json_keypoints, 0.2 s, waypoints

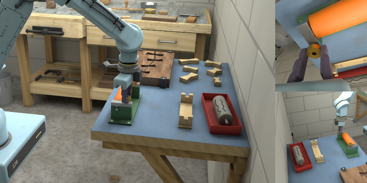R 514 136 91, 0 0 -100, 18 98 0, 27. Camera 683 -867 571, -12 90 -42, 99 15 3
{"arm": {"points": [514.0, 135.4, 211.0, 509.9, 112.5, 91.0, 518.5, 158.6, 91.0]}}

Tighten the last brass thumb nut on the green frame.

{"arm": {"points": [520.8, 131.2, 210.0, 514.4, 124.3, 90.0, 526.7, 140.1, 90.1]}}
